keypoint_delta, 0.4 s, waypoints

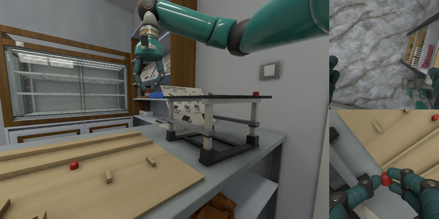R -52 -36 389, -2 100 0, -100 -2 -1, 8, tips 0 -12 145, 12 12 146, -12 14 146. L -614 -168 -143, -19 97 18, 70 0 71, 126, tips 0 75 145, 12 -74 147, -12 -74 147. Base. Head -46 6. Camera 186, 0 10 100, 100 0 0

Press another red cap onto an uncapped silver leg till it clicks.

R566467580493500500508501501t500508497i500494498m500492497 L500500500 E500501
